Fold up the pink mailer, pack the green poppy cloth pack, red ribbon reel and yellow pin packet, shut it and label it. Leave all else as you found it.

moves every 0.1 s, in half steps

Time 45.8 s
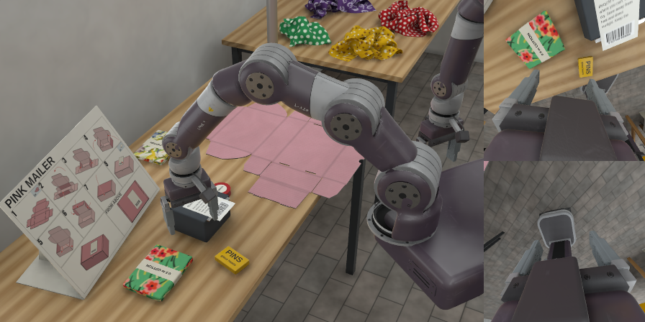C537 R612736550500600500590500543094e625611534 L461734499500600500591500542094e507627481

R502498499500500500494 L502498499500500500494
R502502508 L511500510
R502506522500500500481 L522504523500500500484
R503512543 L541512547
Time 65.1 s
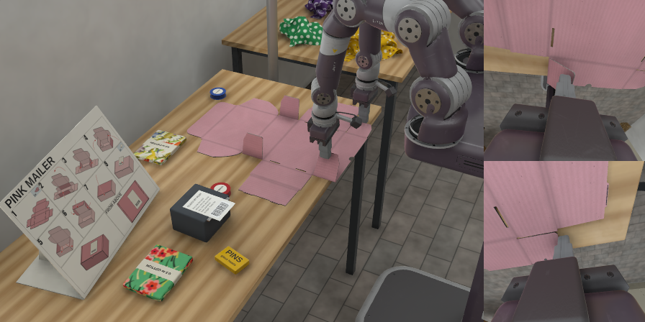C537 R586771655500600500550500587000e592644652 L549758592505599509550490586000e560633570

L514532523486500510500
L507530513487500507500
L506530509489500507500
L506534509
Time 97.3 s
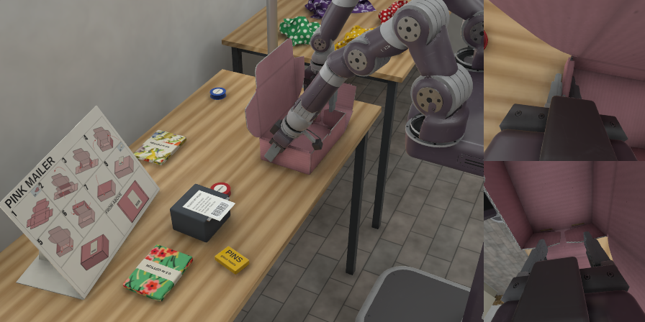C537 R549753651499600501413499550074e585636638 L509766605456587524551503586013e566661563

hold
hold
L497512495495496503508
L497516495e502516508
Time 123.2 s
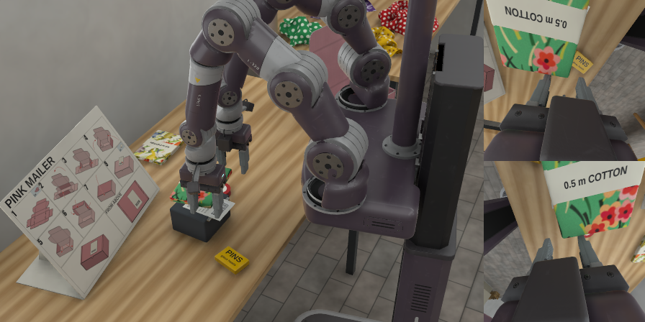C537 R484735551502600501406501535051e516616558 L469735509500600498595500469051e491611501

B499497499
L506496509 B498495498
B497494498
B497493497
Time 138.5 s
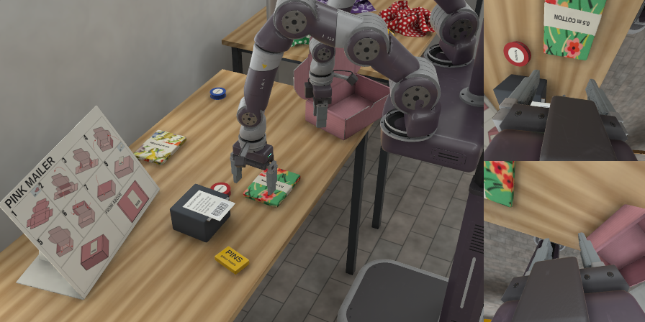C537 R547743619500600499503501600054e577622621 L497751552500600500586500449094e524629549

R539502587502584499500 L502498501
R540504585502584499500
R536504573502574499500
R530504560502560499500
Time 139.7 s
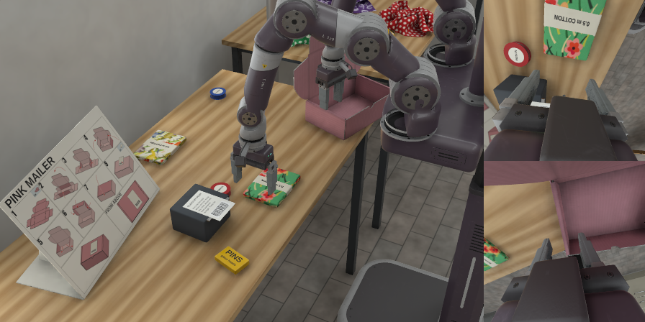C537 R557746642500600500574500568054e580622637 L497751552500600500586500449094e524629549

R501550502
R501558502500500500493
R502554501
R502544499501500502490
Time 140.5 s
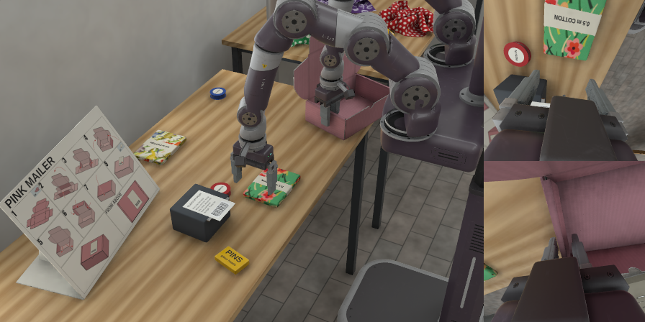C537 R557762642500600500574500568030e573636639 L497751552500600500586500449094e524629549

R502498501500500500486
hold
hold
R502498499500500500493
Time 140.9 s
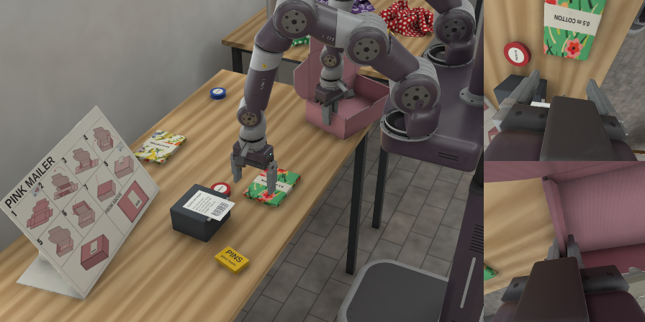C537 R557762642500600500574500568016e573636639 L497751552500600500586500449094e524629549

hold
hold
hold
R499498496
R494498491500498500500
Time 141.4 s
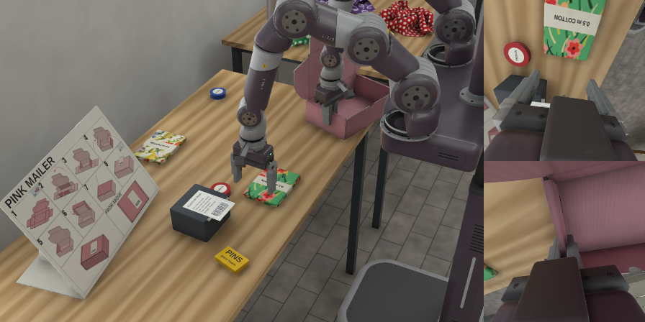C537 R556762642500600500574500568013e572636639 L497751552500600500586500449094e524629549

R487496483500496500500
R483496475500494500500
R476498465500490500500
R471500460501488502500
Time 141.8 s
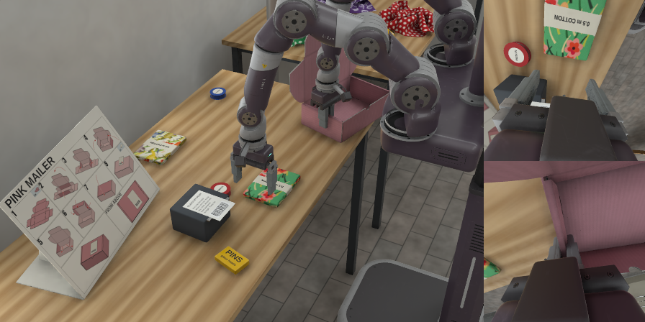C537 R552761637501600500570500571013e571636634 L497751552500600500586500449094e524629549

R467498453501488502500
R464498449500488500500
R463498445500486500500
R461498446498486501500
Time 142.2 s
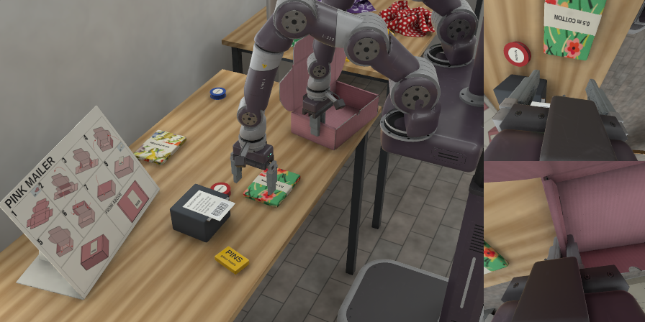C537 R545762626501600501563499577013e568638625 L497751552500600500586500449094e524629549

R461498446498486501500
R464498449499486502500
R467498453499488502500
R469498459498488501500
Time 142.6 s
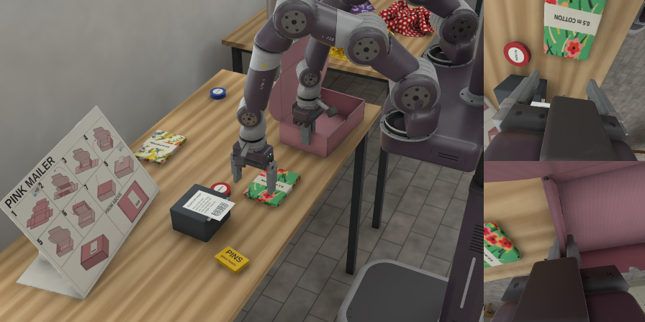C537 R536762615500600500556500583013e566641618 L497751552500600500586500449094e524629549

R475498465500490500500
R480498472501492502500
R489500480
R493498489500496500510
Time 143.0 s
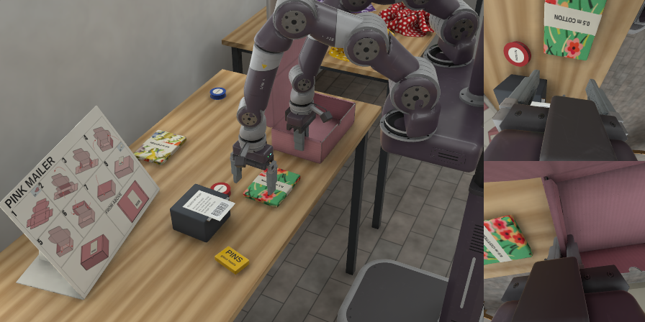C537 R532762609500600500551500586014e565643614 L497751552500600500586500449094e524629549

R499498496500498500507
hold
hold
R502498501500500500513
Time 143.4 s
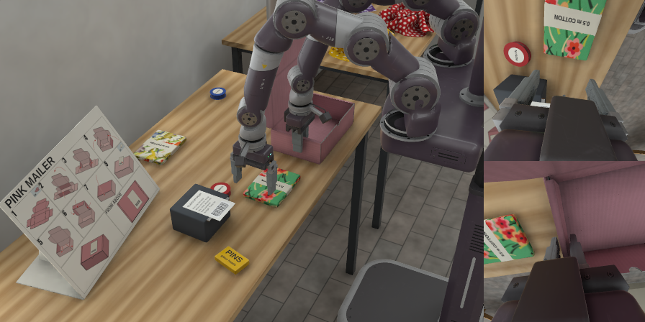C537 R531762608500600500550500587024e565643613 L497751552500600500586500449094e524629549

R502494501
R502492501
hold
hold
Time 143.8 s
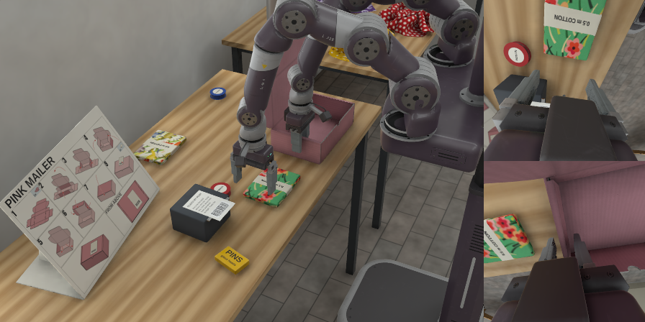C537 R531761608500600500550500587037e565642613 L497751552500600500586500449094e524629549

hold
R502498499
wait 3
R502478501
R503454503500500500503
R501428502500498500500
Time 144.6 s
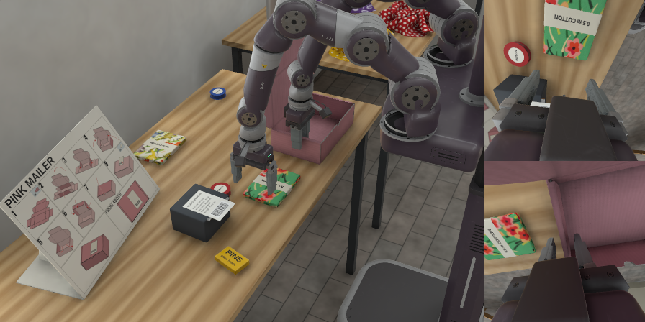C537 R531756608500600500550499587040e567639614 L497751552500600500586500449094e524629549

R500418500500490500508
R494442493498460501500
R490478486500430500509
R485500481500414500500
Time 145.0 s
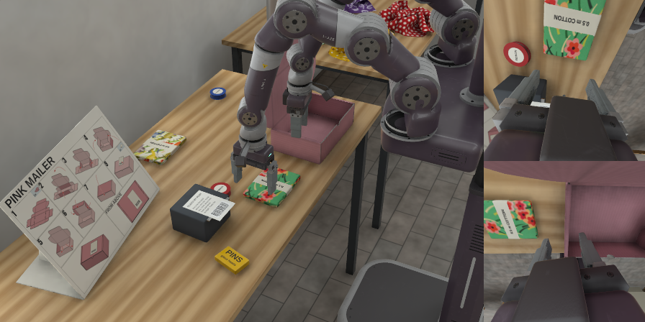C537 R530745607500600500525500597057e571631613 L497751552500600500586500449094e524629549

R483504482500412500508
R485504481500414500500
R487504483500414500509
R487504483498414501500
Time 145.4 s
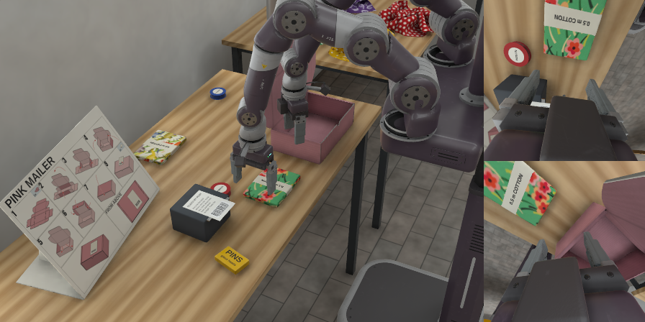C537 R526746603500600500462500593074e569634611 L497751552500600500586500449094e524629549

R487504483498414501505
R488504485501426502500
R490502486501440502500
R496500491500460500500
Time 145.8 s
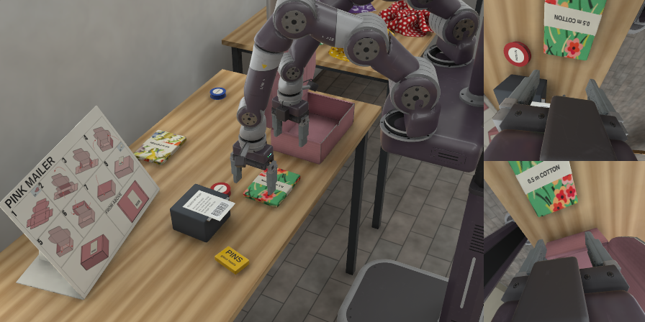C537 R523748599500600500419500559079e567637609 L497751552500600500586500449094e524629549

R497498497500476500500
R500500500
hold
hold
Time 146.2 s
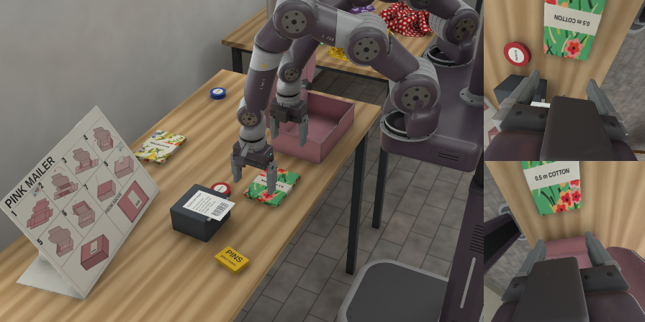C537 R522748599500600500413500550079e567637609 L497751552500600500586500449094e524629549

hold
R501518496500500500492 L502510501500498500489
R499540490500500500473 L503526503500498500461
R498568484 L501548504
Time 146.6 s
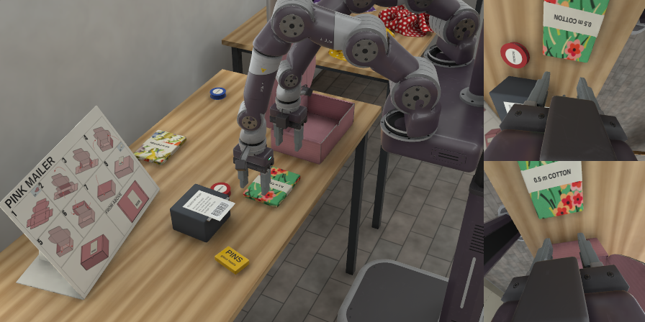C537 R522754597501600500414500550052e566641608 L497755553500600500586500449055e523631549

R495582483 L502564506500500500495
R496576486 L502568506
R500556492499500502500 L503558505
R501536496 L505540505
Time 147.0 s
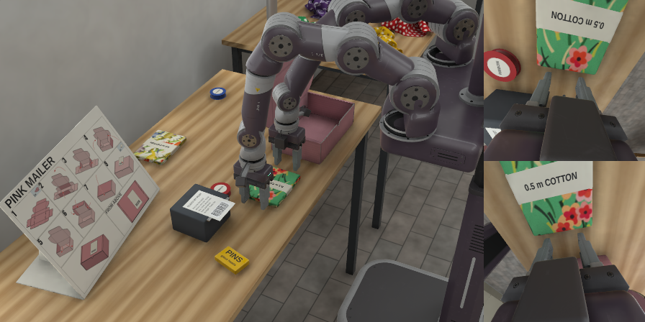C537 R521769595501600500414501550052e562654605 L497769554501600500586499449050e518643551

R501524498 L505524505
R498510494 L506510509
R497502490 L507502511
R495498489 L509498512
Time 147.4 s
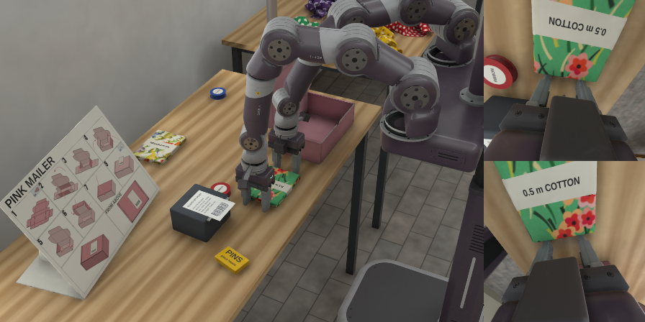C537 R520771593500600500414500550052e561657604 L498771555500600500586500450050e517646552

R495498489 L509498512
L509498510500500500500
hold
L511498510
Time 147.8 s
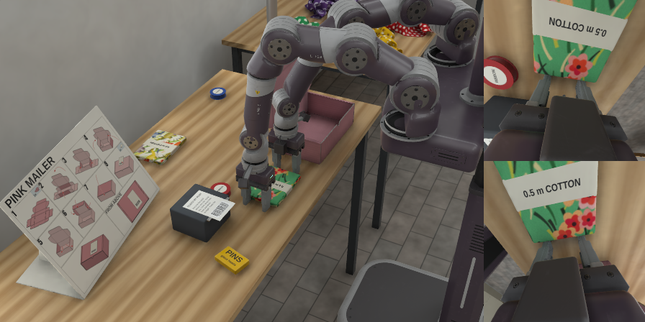C537 R520771593501600501414500550052e561658604 L498771555499600499586500449050e517646553

hold
R493496489 L511496510
R493490489 L511490510
R493480489 L511482510
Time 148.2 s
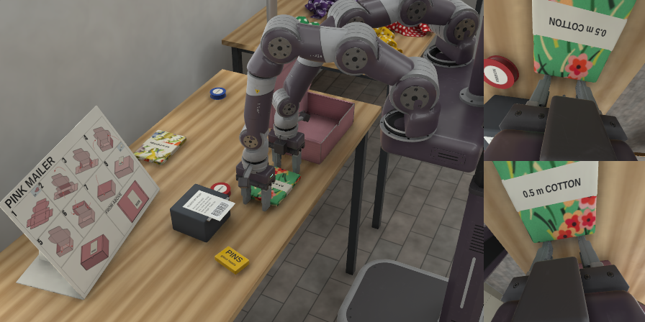C537 R521770593501600501414500550052e561658604 L498770555499600499586500449050e517645553

R493464489 L511468510
R493448489 L511454510
R494428491 L511432510
R497412497 L514414515
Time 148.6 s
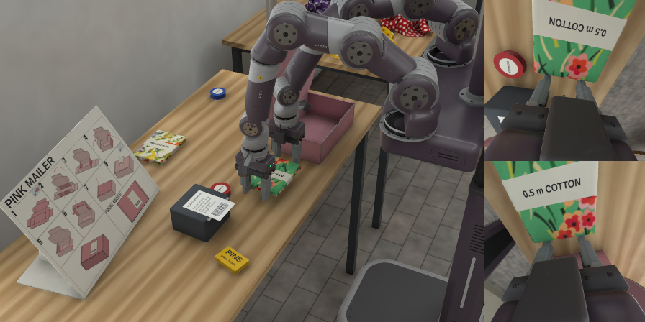C537 R521762593501600501414500551052e563650604 L498761556499600499586500449050e520637553

R508408516 L524412535
R522422538 L538426558
R532448560 L550452580
R540472574 L555478593
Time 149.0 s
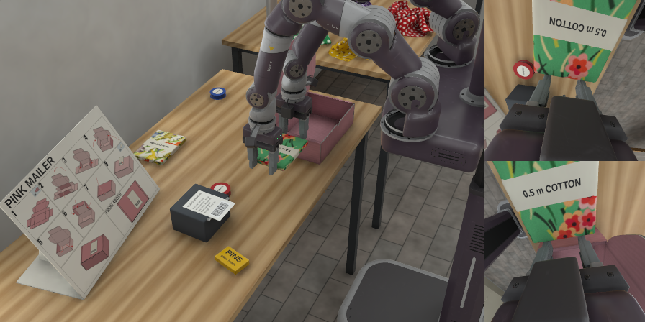C537 R527747605500600501414500550052e569635611 L504746567499600498586500449050e530624558

R543486580 L559492600
R544492582 L559496602
R543492580 L559496600
R546492581498500501500 L559496602
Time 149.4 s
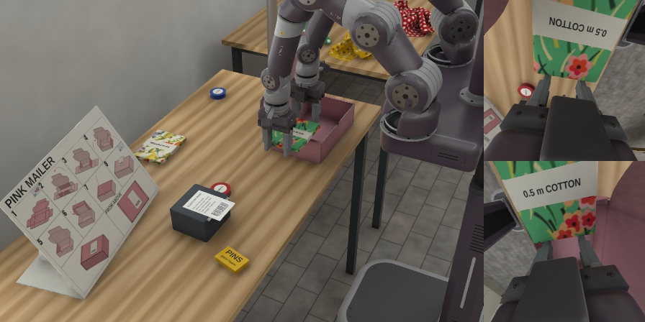C537 R538746624500600501414500550052e573628622 L515746586500600498586499450050e537623572

R546494581 L559496602
R546494581 L558496603
R543494580 L558494603
R543494578 L555494601
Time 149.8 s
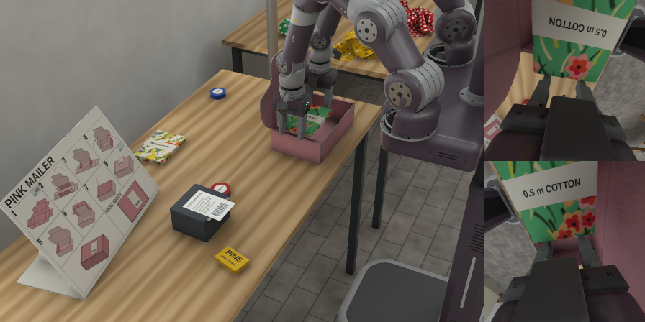C537 R548745642500600501414499550052e578625634 L526745604501600497586498450050e545624584

R535494565498502501500 L548496589
R528494553 L540496576
R519496532 L531496558
R510496516 L521496542
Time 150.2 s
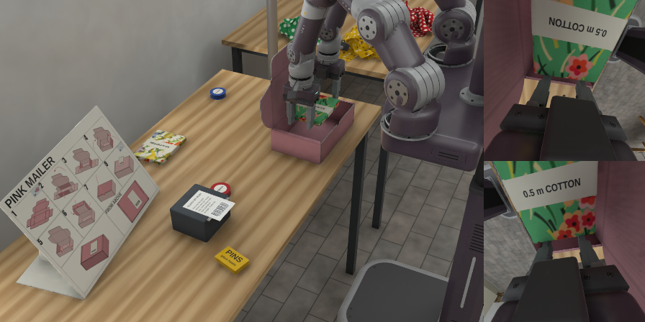C537 R555745654500600501414499550052e582624643 L533745616501600497586498450050e551626591

R501496502 L513496528
hold
R493496489
L504494514507502502500
hold
R493498489 L504496515
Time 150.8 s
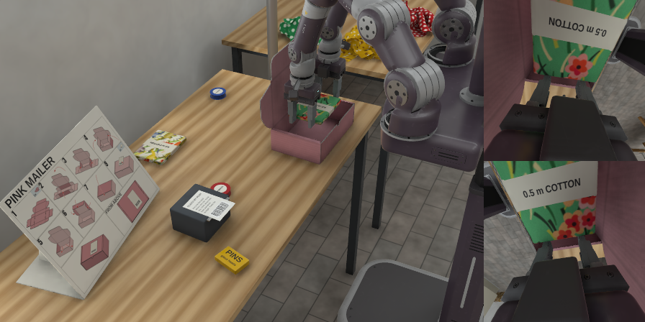C537 R555745655500600502414499550052e582624644 L533745617501600497586498450050e552626592

R494504491 L504504515
R492514492 L502514516
R490534494 L500534516
R489552497 L499552519
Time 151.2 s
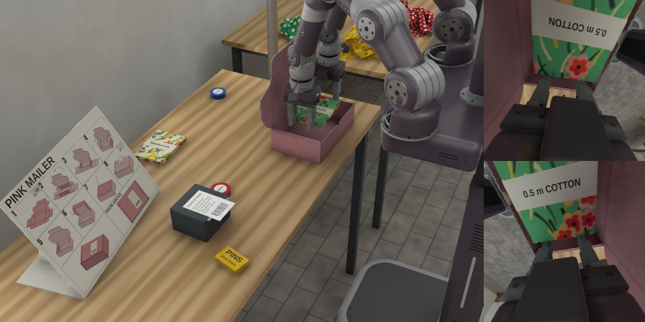C537 R555749656500600502414499550052e580627645 L533750617501600497586498449050e551629594

R491566496e461558516 L500564516
R492568494e460560514 L502568514
R496560493 L503560512
R496544491 L503544512
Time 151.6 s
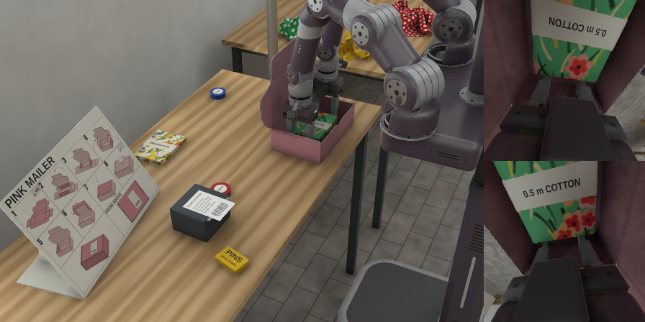C537 R555764656500600501414499550052e573639649 L532764618501600497586498449050e547641599

R496528491 L503526510
R496518491 L503518510
R496512493 L503512512
R497508495498502499500 L503508510
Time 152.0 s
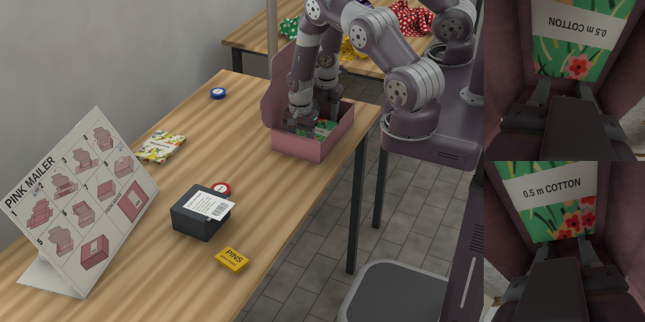C537 R555769656499600501414499550052e572643649 L532769618501600498586498449050e547646600

R501502502 L498502501
R504498507 L492498494
R508498506 L495498489
R505498503 L498498494
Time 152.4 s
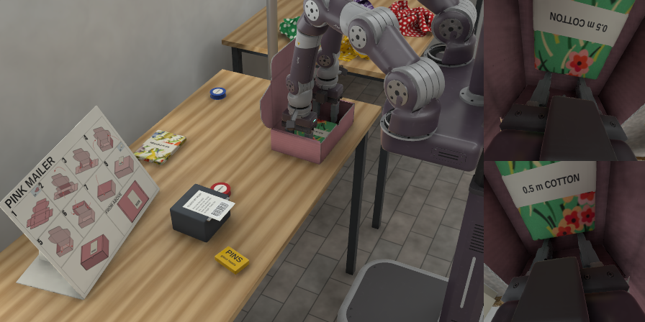C537 R555769658500600500414500551052e572644651 L531769617500600500586500449050e546646599

hold
hold
hold
hold
R501498498 L499498496
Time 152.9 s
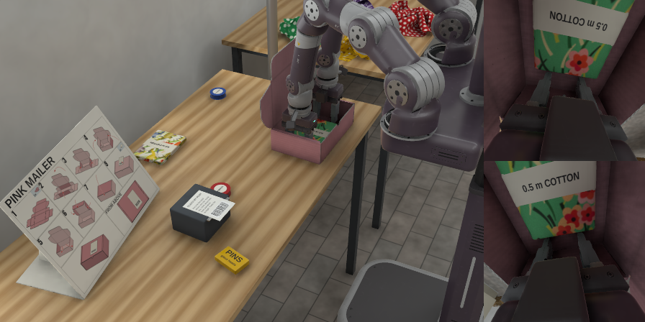C537 R555769658500600500414500551052e572644651 L531769617500600500586500449050e546646599

R501498496
hold
hold
hold
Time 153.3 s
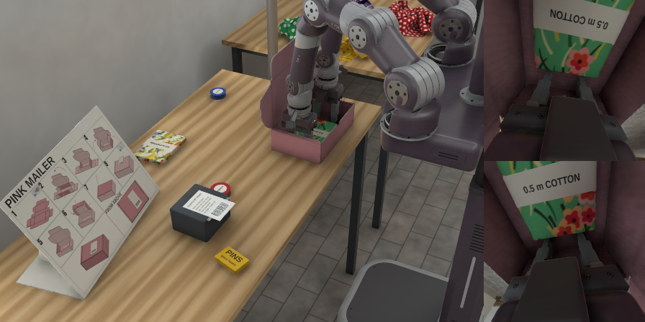C537 R555769658500600500414500551052e572644651 L531769617500600500586500449050e545646599

R502488499 L501476498
R501478498 L503450497
R503462497 L503422497
R503452497 L505404495500500500503
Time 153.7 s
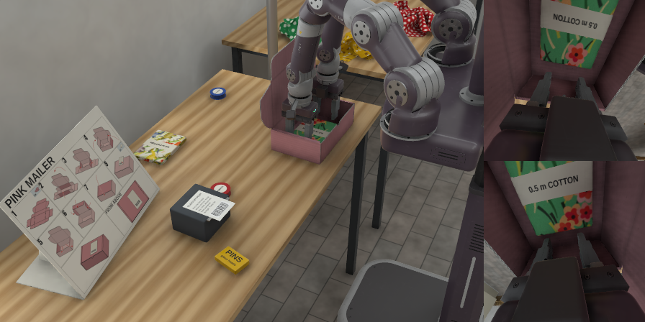C537 R555764657500600500414500551052e573640650 L531757617500600500586501449051e547637596

R503442497 L504400483500498500500
R501436498 L503414464500494500507
R501432498 L494446427499484498500
R505434497500500500497 L478480392498474499508
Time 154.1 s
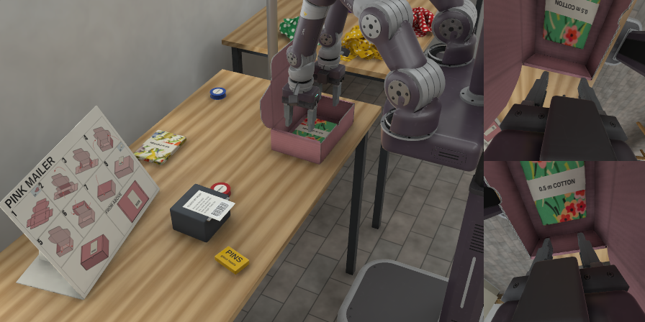C537 R556750657500600500414500551052e579629648 L530743606500600501590500456068e550622587

R515442500498500501500 L452498384498468499500
R525450508495500503500 L427500393498468501508
R542464520489500507500 L409500404498468501500
R557478529484500508500 L401500414498470501508
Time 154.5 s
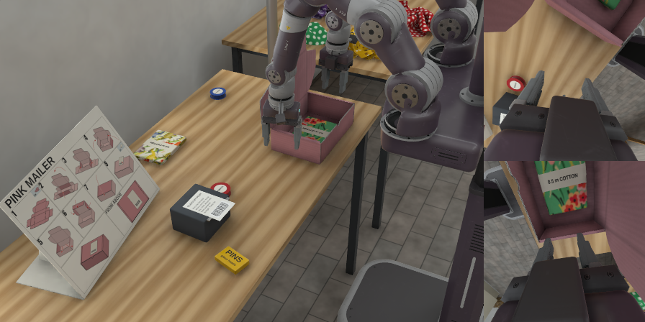C537 R561742659497600496414499551049e587620649 L517743587500600500597500475076e540621572

R565484535484500508500 L395502422498470501500
R565486535484498508497 L389506430499472502505
R559486530486498508500 L383516446499474502500
R550488524487498507500 L381522463499478502504
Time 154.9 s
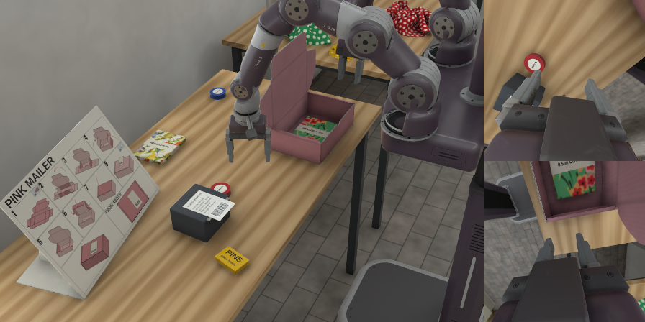C537 R575738667489598483414499551046e600618657 L491745573501600501600499497093e528627561

R538492519491500504500 L388524473499480502500
R528494513495500503500 L404520481499484502500
R521496509496500501500 L432514486499490502500
R516496504496500501500 L463508491499494502500
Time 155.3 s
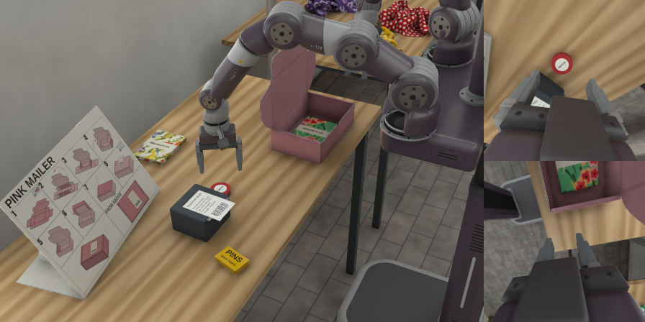C537 R580737670487597479414499551046e606617660 L474749569501600500600499506093e519639558

L486504495
R504498501 L496500499
hold
hold
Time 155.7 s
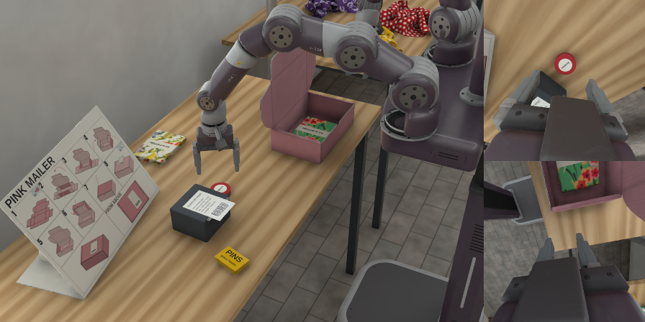C537 R581737670487597478414500551046e607617661 L472750569500600500600500507093e519641558

L502516499
L502534499500500500497
L502556501
L501568502
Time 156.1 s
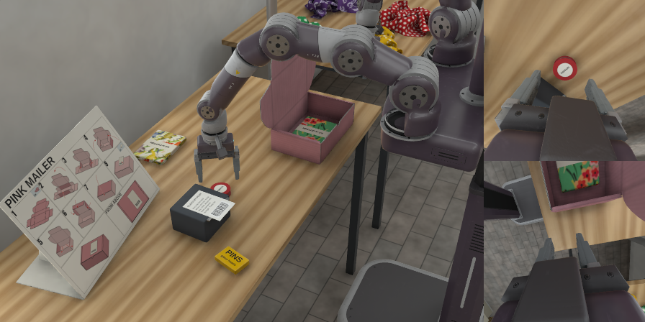C537 R581737670487597478414500551046e606617661 L472759569501600499600499507090e517646559

L502564501501500502497
L502550499
L502534499501500502497
L502524499
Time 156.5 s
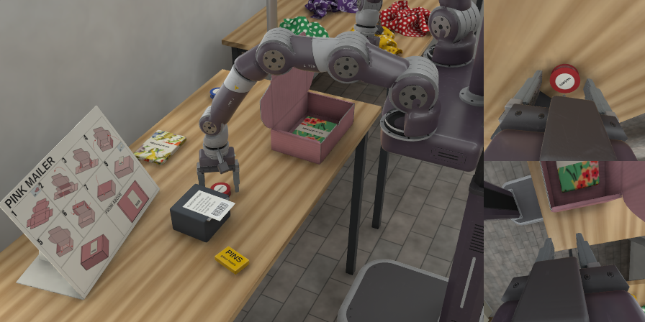C537 R581737670487597478414500551046e607617661 L472769569500600499600500507084e515656559

L502512499500500500497
L502506499
L502500499501500502497
L502498499
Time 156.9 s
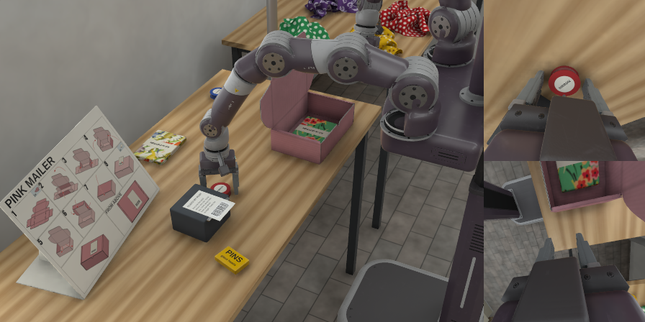C537 R581737670487597478414500551046e606617661 L472770569500600499600500507078e514658559

L502496499500500500497
hold
L500498500500500500497
hold
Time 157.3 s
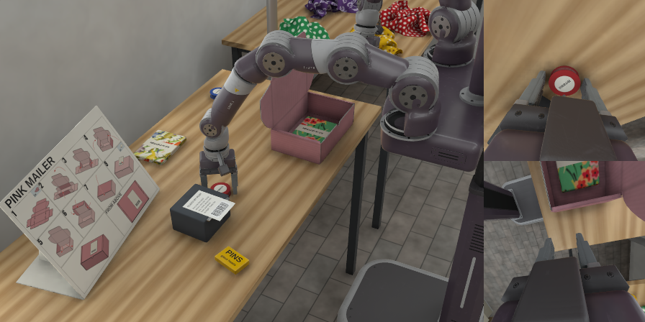C537 R581737670487597478414500551046e606617661 L472770570500600499600500507072e514657559

L502498499500500500497
hold
L501498498500500500497
hold
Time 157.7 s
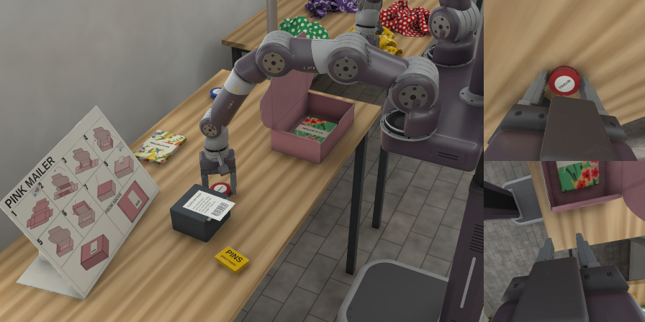C537 R581737670487597478414500551046e606617661 L472770569500600499600500507066e514658559

L502498499500500500497
hold
L502498499501500502497
hold
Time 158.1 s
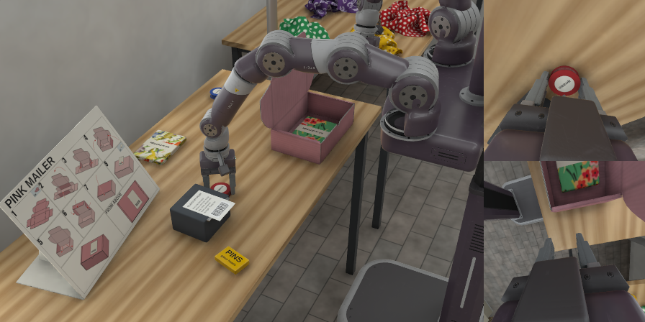C537 R581737670487597478414500551046e606617661 L472770569500600499600501507060e514657559

L502498499500500500497
hold
L502498499500500500497
hold
L501498498500500500497
hold
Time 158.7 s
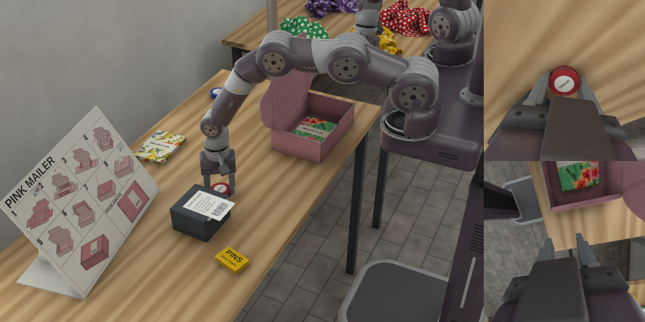C537 R581737670487597478414500551046e606617661 L472770569500600499600500507057e514657559

hold
hold
L502476499
L507450502500498500500
